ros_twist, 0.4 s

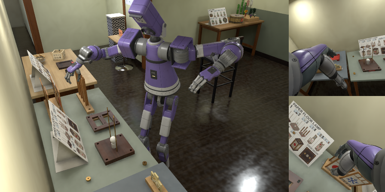R 352 -479 336, 4 -10 -99, 91 -41 8, 45, tips 15 17 124, 24 77 125, 6 77 125, -10 40 67. L 288 400 490, 17 -38 -91, -95 20 -26, 96, tips 15 12 123, 21 -106 124, 4 -106 125, -13 -107 122. Base. Camera 1375 747 1095, -73 -45 -51, -52 85 -2

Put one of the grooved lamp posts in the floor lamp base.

right_twist: {linear: {x: -0.109, y: -0.190, z: 0.041}, angular: {x: 0.12, y: 0.04, z: -0.10}}
right_gripper: {position: 0.042}
right_thumb: {thumb_x: 0.000, thumb_y: 0.003, thumb_z: 0.000}
right_index: {index_x: 0.000, index_y: -0.003, index_z: 0.000}
right_middle: {middle_x: 0.000, middle_y: -0.004, middle_z: 0.000}
right_ring: {ring_x: 0.000, ring_y: 0.000, ring_z: -0.003}
left_twist: {linear: {x: 0.000, y: 0.000, z: 0.000}, angular: {x: 0.00, y: 0.00, z: 0.00}}
left_gripper: {position: 0.096}
left_thumb: {thumb_x: 0.000, thumb_y: 0.000, thumb_z: 0.000}
left_index: {index_x: 0.000, index_y: 0.000, index_z: 0.000}
left_middle: {middle_x: 0.000, middle_y: 0.000, middle_z: 0.000}
left_ring: {ring_x: 0.000, ring_y: 0.000, ring_z: 0.000}
cmd_vel: {linear: {x: 0.000, y: 0.000}, angular: {z: 0.000}}
